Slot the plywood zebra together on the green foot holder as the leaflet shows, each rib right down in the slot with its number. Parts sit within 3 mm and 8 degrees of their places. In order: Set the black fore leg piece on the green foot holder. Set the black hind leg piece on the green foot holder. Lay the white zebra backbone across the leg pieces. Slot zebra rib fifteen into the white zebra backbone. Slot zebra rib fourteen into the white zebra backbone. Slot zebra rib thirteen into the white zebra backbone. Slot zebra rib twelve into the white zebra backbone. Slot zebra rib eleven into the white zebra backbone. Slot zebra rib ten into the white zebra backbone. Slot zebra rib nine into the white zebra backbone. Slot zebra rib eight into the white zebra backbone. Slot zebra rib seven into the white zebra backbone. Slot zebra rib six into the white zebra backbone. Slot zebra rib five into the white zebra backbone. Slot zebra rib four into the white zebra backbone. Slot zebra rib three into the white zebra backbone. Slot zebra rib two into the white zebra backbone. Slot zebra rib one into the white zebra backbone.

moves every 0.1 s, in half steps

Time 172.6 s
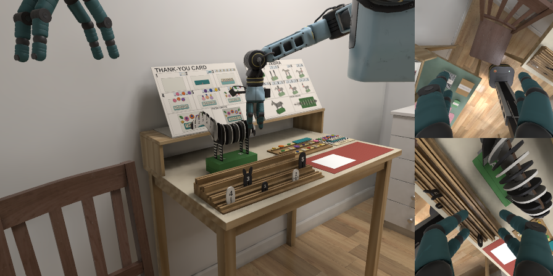C515 R543560506499600500514500599051t519467631i519534631m481534631r481466631e615477509 L448496366500600500546500589112t519566631i519434631m481434631r481566631e494454306

R645564461499584497500
R638562462499582497500
R627558466499576497500
R615554468498568499500
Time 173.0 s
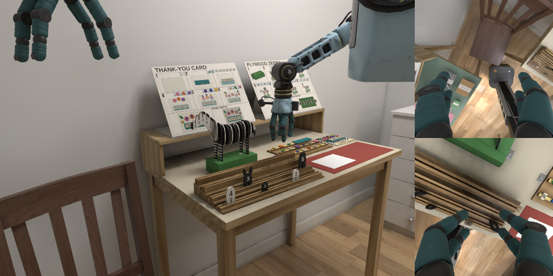C515 R565570500500600500558500581051t519467631i519534631m481534631r481466631e632478504 L448496366500600500546500589112t519566631i519434631m481434631r481566631e494454306

R599548474498558499500
R582542476500550500500
R565536482500540500500
R550530485500532500500
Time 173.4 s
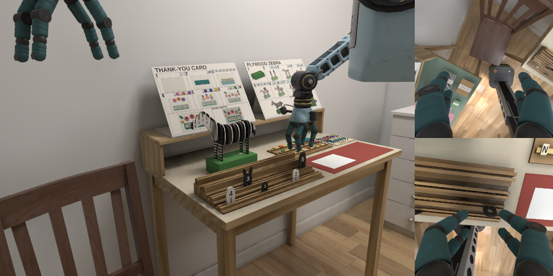C515 R580578496500600500580500560051t519467631i519534631m481534631r481466631e641477500 L448496366500600500546500589112t519566631i519434631m481434631r481566631e494454306

R532520489500522500500
R519512494
hold
hold
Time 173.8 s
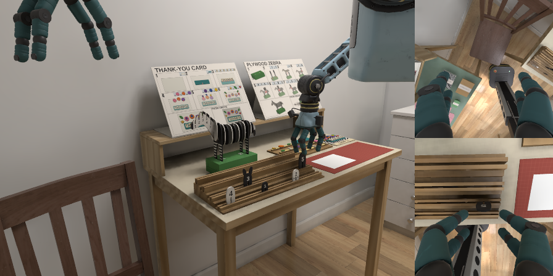C515 R584581495500600500586500552051t519467631i519534631m481534631r481466631e643476499 L448496366500600500546500589112t519566631i519434631m481434631r481566631e494454306

hold
R501510498t500503499i500496500m500496499r500504500
R501524498t500504499i500494500m500494499r500506500
R501542498t500503500i500497500m500497500r500503500
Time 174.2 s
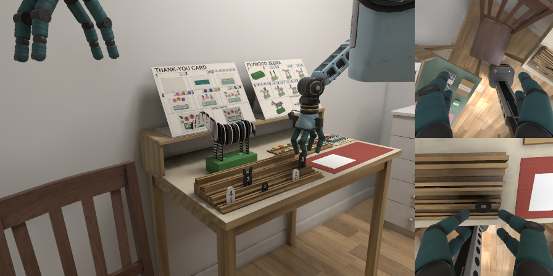C515 R584583495500600500586500552044t519469631i519530631m481530631r481470631e641477500 L448496366500600500546500589112t519566631i519434631m481434631r481566631e494454306

R502554501t500505499i500494499m500493499r500506499
R503552499t500500501i500501500m500500501r500500501
R501540498t500499500i500501500m500501500r500499500
R501522498500500500500
